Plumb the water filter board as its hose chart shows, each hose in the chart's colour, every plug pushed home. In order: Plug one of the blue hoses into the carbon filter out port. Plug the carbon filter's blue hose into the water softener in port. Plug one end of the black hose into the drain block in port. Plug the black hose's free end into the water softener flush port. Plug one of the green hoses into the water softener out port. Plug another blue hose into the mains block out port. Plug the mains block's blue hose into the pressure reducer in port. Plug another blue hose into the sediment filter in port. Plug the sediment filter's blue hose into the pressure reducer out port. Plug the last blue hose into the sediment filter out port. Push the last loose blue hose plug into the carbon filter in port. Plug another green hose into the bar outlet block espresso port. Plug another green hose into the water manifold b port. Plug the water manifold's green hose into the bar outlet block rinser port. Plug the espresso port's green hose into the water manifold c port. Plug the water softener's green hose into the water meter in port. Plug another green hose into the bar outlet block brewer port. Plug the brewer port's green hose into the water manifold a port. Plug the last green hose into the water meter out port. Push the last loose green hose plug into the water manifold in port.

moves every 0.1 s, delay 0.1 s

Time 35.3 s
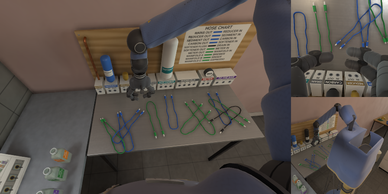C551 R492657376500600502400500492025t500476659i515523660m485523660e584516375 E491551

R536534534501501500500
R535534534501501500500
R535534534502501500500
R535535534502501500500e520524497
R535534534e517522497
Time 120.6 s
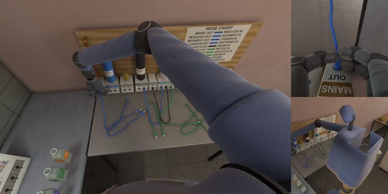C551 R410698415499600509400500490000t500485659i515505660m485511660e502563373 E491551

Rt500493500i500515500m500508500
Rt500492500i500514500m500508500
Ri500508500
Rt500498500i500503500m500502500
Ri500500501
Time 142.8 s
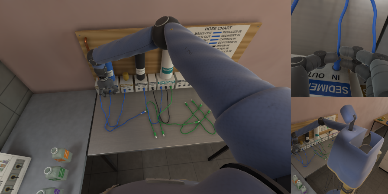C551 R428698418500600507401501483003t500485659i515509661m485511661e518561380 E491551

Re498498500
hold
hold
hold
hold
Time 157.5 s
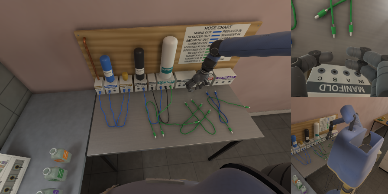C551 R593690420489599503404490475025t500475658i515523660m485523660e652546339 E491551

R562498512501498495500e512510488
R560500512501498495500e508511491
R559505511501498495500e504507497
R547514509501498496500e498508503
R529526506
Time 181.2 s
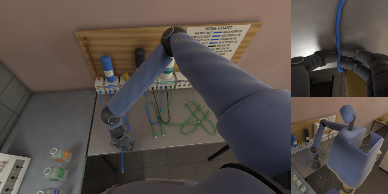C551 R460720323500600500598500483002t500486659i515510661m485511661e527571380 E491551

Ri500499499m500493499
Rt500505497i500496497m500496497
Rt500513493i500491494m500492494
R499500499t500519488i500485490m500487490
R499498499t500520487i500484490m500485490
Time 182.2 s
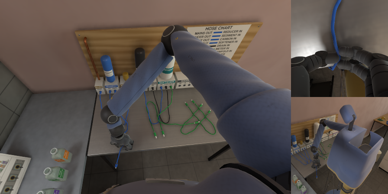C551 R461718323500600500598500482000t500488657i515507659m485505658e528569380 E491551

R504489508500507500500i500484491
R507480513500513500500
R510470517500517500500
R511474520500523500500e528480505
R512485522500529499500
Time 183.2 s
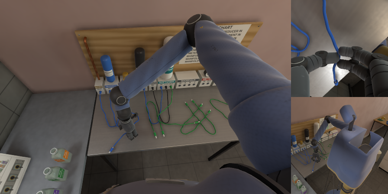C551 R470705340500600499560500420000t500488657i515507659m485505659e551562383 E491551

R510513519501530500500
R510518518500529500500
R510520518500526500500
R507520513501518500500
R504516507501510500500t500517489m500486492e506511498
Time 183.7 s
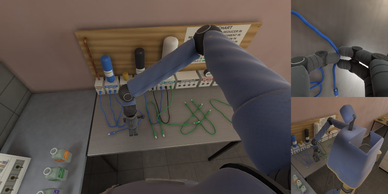C551 R476715351500600499509499400000t500488657i515507659m485505659e562571381 E491551

R501509501t500509493i500493495m500495495
R499502500501501500500t500492500i500511499m500512500
Rt500481502i500522501m500523501
R499499499500500500500t500478503i500525502m500525502
R500499499t500484502m500518501
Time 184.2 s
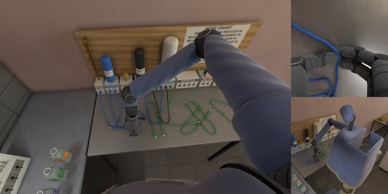C551 R477720353500600500500500400011t500482657i515515659m485515659e563574380 E491551

Rt500494501i500507500m500507500
Ri500501500
Rt500501499
hold
Rt500501499
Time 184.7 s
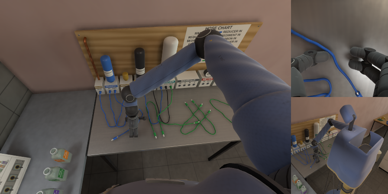C551 R477720353500600500500500400042t500467659i515531660m485531660e564574380 E491551

hold
R499497499
R499491499
R499485499
R499480498
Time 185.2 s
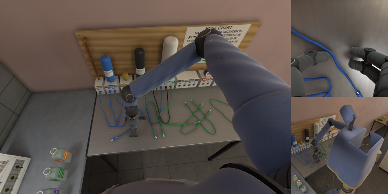C551 R477718353500600500500500400041t500468659i515531660m485531660e564573381 E491551

R499477498
R500478499
R500482499
R499490499
hold
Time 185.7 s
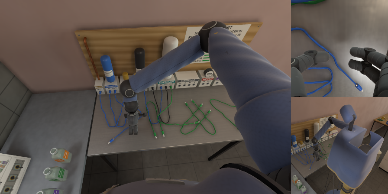C551 R478708353500600500500500400041t500468659i515531660m485531660e566567381 E491551

hold
hold
R495491496500497500500t500505500i500495500m500495500
R488485492500493500500e489489502
R474487485500484501500i500495500e474491502
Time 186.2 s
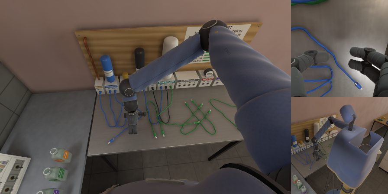C551 R477706352500600500502500400039t500469659i515530660m485530660e565565381 E491551

R461493479500476501500t500503500i500496500m500495500e461496502
R453497474500470501500i500497500e453499501
R451498473499468502500t500503500e451500498
R452501473499469502500t500500499i500498499e453500497
R457504476499472502500t500505497i500494498m500495498e457503495
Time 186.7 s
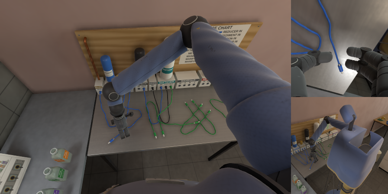C551 R457702342498600498545500411027t500474659i515524660m485523660e543562382 E491551

R471509483499480501500t500501500i500498500m500499500e470508495
R485513491499490501500t500505499i500496499m500496499e484510496
R494510496500496501500t500499501i500503501m500502501e497508499
Rt500498501
hold
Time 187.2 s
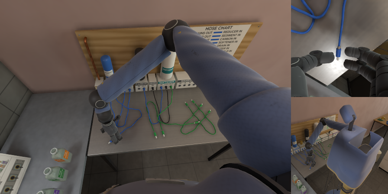C551 R443707335497600496571500430020t500478657i515520659m485520659e528565380 E491551

Rt500499501
R499501498
R499509499
R498518500
R498521500
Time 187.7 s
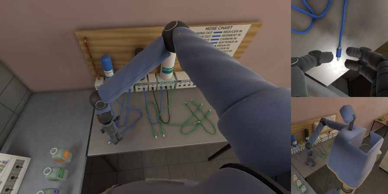C551 R443709335497600497571500430025t500476659i515523660m485522660e528567380 E491551

R498520500
R499516499
R500511499t500505500i500496501m500496501
R500506499t500506500
R500503499i500495500m500495500
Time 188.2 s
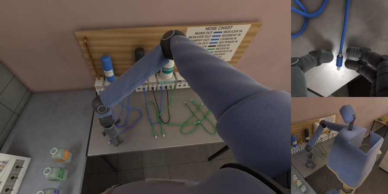C551 R443719335497600496571500430023t500477659i515522660m485522660e527574379 E491551

Rt500503500i500494500m500495500
R499499499t500503500i500494500m500495500
Rt500503500i500495500m500495500
Rt500504500i500494500m500495500
Rt500499499i500494499m500500499
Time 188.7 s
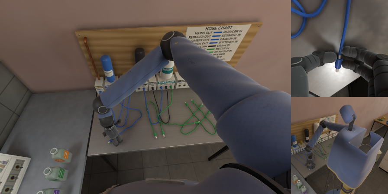C551 R443720335496600497571500430009t500483659i515514661m485515661e527575379 E491551

Rt500498499i500494499
Ri500494499
Ri500494500
Ri500495500
Rt500503499i500499499m500499500
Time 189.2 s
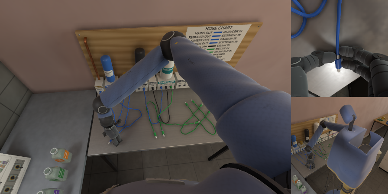C551 R443720336496600497571500429008t500481659i515507661m485515660e527575379 E491551

Rt500506498i500498497m500496499
hold
Rt500504499i500498498m500497499
R499498499
R499495499
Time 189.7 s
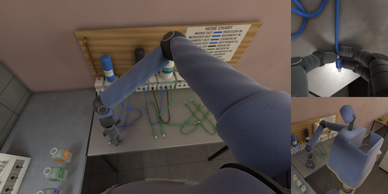C551 R443720335496600497571500429005t500483658i515507660m485514660e527575379 E491551

R499491499
R500483499i500497499
R500478499e502483503
R499485499
hold
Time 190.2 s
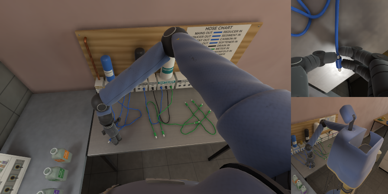C551 R443714336496600497571500429005t500483659i515507660m485515660e528570380 E491551

R499499499
hold
R500497499
R501489501500503500500
R504479506500508501500
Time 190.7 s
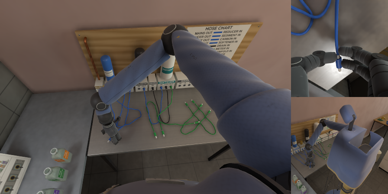C551 R443712336496600496571500429005t500483659i515507661m485515660e527569380 E491551

R511475518501518501500
R519478530501529502500
R522484537502535502500e545496505
R523491538502537502500e541498503
R522493537503537502500e536500501
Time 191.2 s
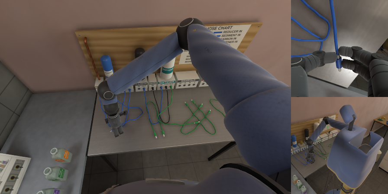C551 R450702348493600501537503407005t500483659i515506661m485515660e544564382 E491551

R522493537504537501500e532502500
R522493536503537500500t500504498e527502499
R522493537503537500500i500497498m500496498e523500499
R522493537504537500500t500505498i500496498e519499499
R522493537504538499500m500495498e514501499
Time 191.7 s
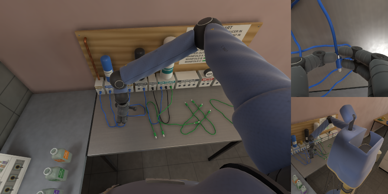C551 R463698368495599510469508405005t500483659i515506660m485515660e560564382 E491551

R522493537504538499500t500506497i500495497e510500499
R522493538504537498500m500494498e507498500
R521492538503537497500t500507497i500494497e500491501
R521493537503537497500m500493497e493482502
R520494537503536497500t500508496e490483502
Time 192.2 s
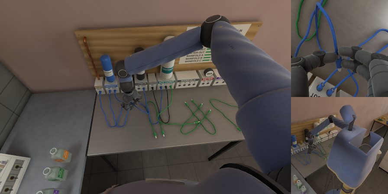C551 R476695390507599516415514449004t500484659i515506660m485514661e565561382 E491551

R519495537502534497500i500493496m500492496e486484501
R514500535502526497500t500509495e487491501
R507505532502517498500i500492496e486503501
R502513524501508499500t500510495m500491496e491515500
R499510520t500510494i500492495e491511500
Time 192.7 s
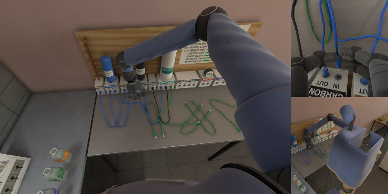C551 R486695409519597512402519501004t500484659i515506660m485514661e559555383 E491551

R498506511501500500500t500511494i500492495m500490495
Ri500491495
Rt500512493
R500499498i500490494m500489494
Rt500513493m500488494
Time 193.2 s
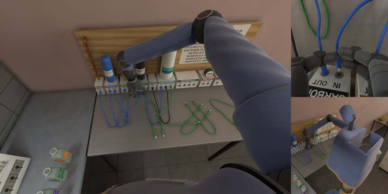C551 R485698415520597512402519503003t500484659i515505660m485514661e557558382 E491551

Rt500513492
Rt500510494i500492495m500490495
R499498500
R499497504501500500500
R499496506502500500500
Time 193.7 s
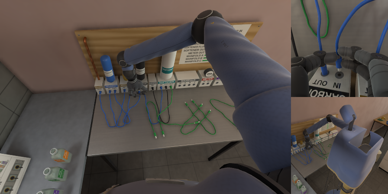C551 R485699415519597512402519503003t500485659i515505660m485514661e557558382 E491551

R499497504
R499499502
R499499503
R499498504
R499498505
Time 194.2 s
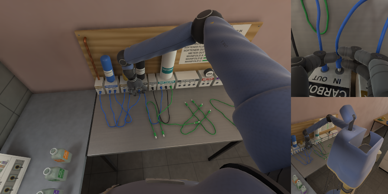C551 R485698418519597514402519503003t500485659i515505660m485514661e557558382 E491551

R499499504
Rt500511494i500491495m500489495
R499498501t500513492i500489494m500488494
Rt500515491i500488493m500486493
Rt500517489i500486491m500485491
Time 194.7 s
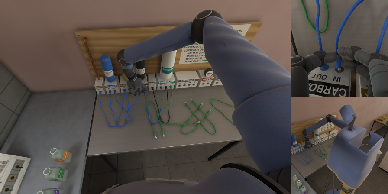C551 R485698420519597514402519503003t500485659i515505661m485514661e557558383 E491551

R499498502t500520487i500484490m500482490
R499498503
R498498504t500520486i500484489
R498498505t500521486m500481489
R499498507
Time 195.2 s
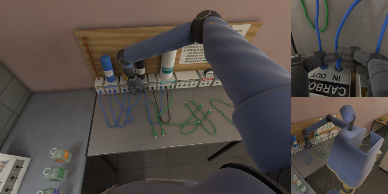C551 R485698421520597514402519503002t500485659i515504660m485514661e556558383 E491551

R499498509
R498498510
R498498509
R498498510
hold
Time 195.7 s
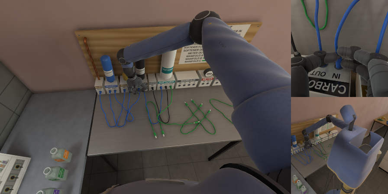C551 R485698423520597514402519503002t500485659i515504660m485514661e555558384 E491551

R498498506
R499498500
R499498497
hold
hold
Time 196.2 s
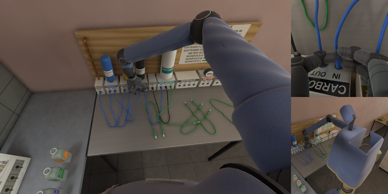C551 R485698422519597514402519503001t500485659i515504660m485514661e556558382 E491551

hold
R499498498t500515490i500492493m500487492
Rt500503496i500505497m500498496
Rt500494500i500515500m500505499
Rt500493500i500515500m500506499
Rt500493501i500512501m500507501
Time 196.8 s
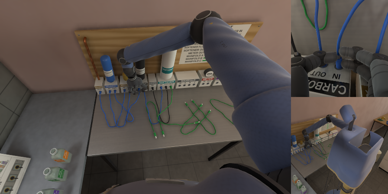C551 R485698422519597514402519503006t500484658i515510659m485515659e556558382 E491551

Rt500497500i500505500m500503500
Ri500501500m500501500
R499497498t500498500i500502500m500502500
R498488494e500491500
R498479490t500498500m500502500
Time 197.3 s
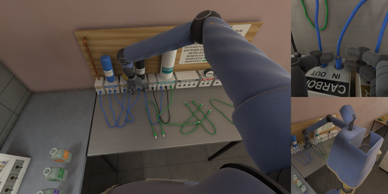C551 R485698421519597514402519503022t500477659i515521660m485521660e556558382 E491551

R507476488500498500500
R520480487499497501500m500501500
R538487491499495502500
R554496494498494502500
R561500495498493503500e564494489
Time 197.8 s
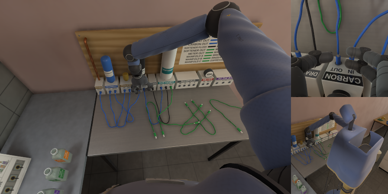C551 R497689416517598514402517497025t500476659i515523660m485523660e569551382 E491551

R561500495498493503500e565492485
R561499494498493502500e563494482
R561499494498493502500e562497479
R562500494497493503500e563498475
R562499495497493503500e561498472
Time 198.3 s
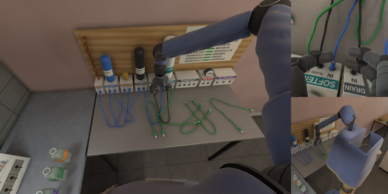C551 R530689413510599513402512483025t500476659i515523660m485523660e603546373 E491551

R562500495498493502500e557498470
R562500494498493502500e553499469
R561499495498494502500e552499466
R561500495498494502500e547500466
R561501494497493502500e544501465
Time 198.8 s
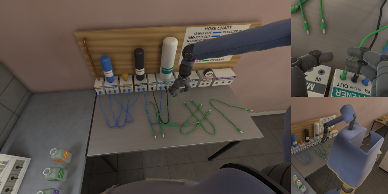C551 R563690410503600509405506471025t500476659i515523660m485523660e634544356 E491551

R561499496497493502500e543507463
R558504495498494502500e542522461
R553511494498494502500
R537522496
R518531499499498500500e502522497
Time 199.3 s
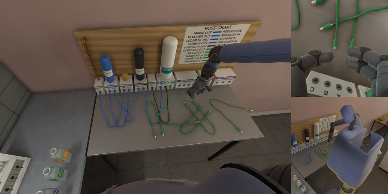C551 R593694408498600505409500459025t500476659i515523660m485523660e655550336 E491551

R505533499e495522505
R500526499
R499513499
hold
R500498498501500500500
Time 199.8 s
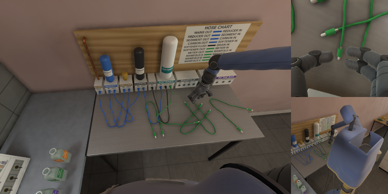C551 R597707407498600504409500458025t500476659i515523660m485523660e655557336 E491551

R499498498
R498500498
R498509498500502500500
R498518497500503500500
R498521496501503500500
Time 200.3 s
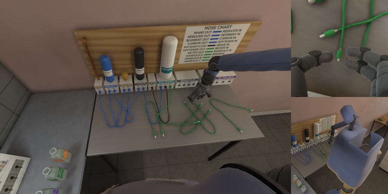C551 R597710407498600504408500460025t500476659i515523660m485523660e655558336 E491551

R498518497501503500500
R499514497
R499510498t500505500i500496500m500496500
R499506498i500495500m500495500
R499502499t500505500i500495500m500495500
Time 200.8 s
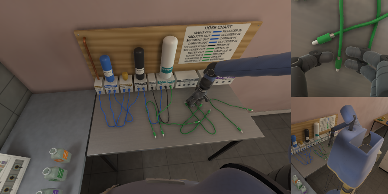C551 R596719406498600505407500463021t500478659i515521660m485521660e653563338 E491551

Rt500503500i500495500m500495500
Rt500503500i500495500m500495500
Rt500503500i500495500m500495500
Rt500503500i500495500m500495500
Rt500499500i500495500m500500499
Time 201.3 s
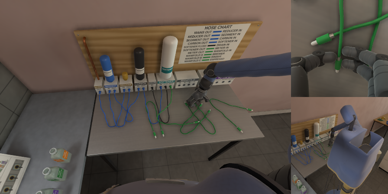C551 R596719406498600505407500463009t500483659i515513660m485515660e653564338 E491551

Ri500495500m500501500
Ri500494500
Ri500494500
Ri500494500
Rt500504498i500498498m500498499
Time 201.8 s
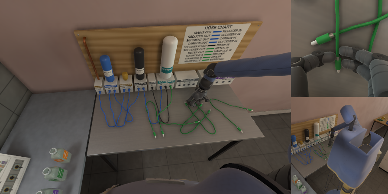C551 R596719406498600505407500463008t500481659i515507661m485515660e653564338 E491551

Rt500508497i500496497m500494498
Rt500511495i500494495m500492496
Rt500511494i500493495m500492496
R499497499i500492495m500492496
R499494499t500510495e499497501
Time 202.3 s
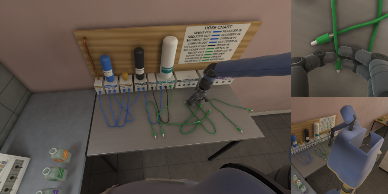C551 R596719406498600505407500463003t500484658i515506660m485513660e653564338 E491551

R499489499e500495500
R499482499e502492499
R499478498
R500484498i500492496
R500493499
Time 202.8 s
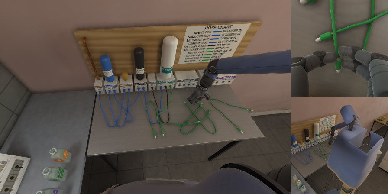C551 R596712406498600505407500463003t500485658i515506660m485513660e654560336 E491551

hold
hold
R499488499t500512493i500490494m500490495
R499475499t500518489i500486491m500485492
R502460499t500519488i500484490m500484491
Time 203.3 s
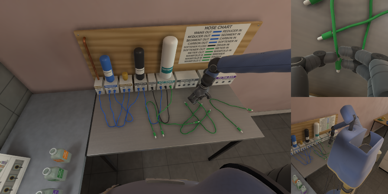C551 R596709406498600505407500463002t500485658i515506660m485513660e655559335 E491551

R508452501500502500500t500519488m500483491e512480487
R524459506501504500500e515482482
R540473511502507501500
R550488513503509501500i500484490
R555497515504509501500
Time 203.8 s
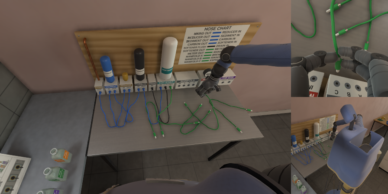C551 R609692410497600508405500470001t500486658i515505660m485513660e664552326 E491551

R556501516504509501500t500517489i500486491m500485492
R556502516504509501500t500515491i500487493m500486493e510503485
R553501516504509500500t500514492i500489494m500488494e506502490
R548502516504509500500t500512494i500490495m500489495e503504495
R534506519503506500500t500514491i500488493m500487493
